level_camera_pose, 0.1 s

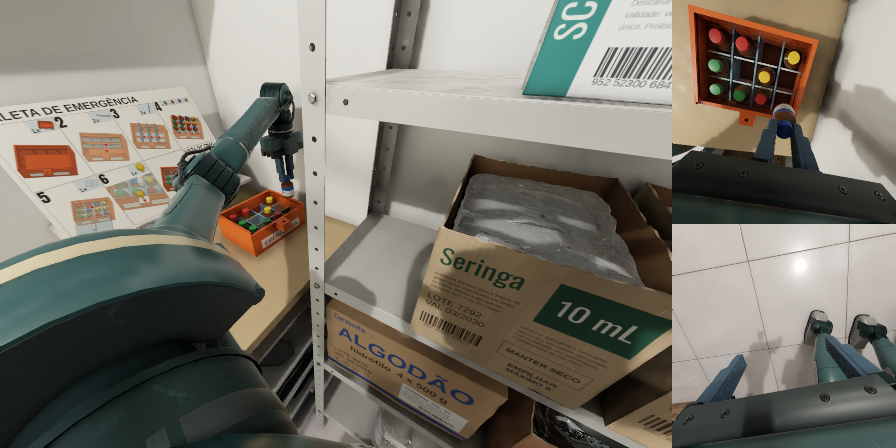R 114 837 -396, 0 100 0, -89 0 46, 110. L -145 303 666, 0 100 0, 60 0 80, 20. Base. Head 46 35. Camera 1315, 0 58 82, 100 0 0
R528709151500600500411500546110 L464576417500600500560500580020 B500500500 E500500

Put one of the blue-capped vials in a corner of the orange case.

L463583416500600500560500580000 E499500
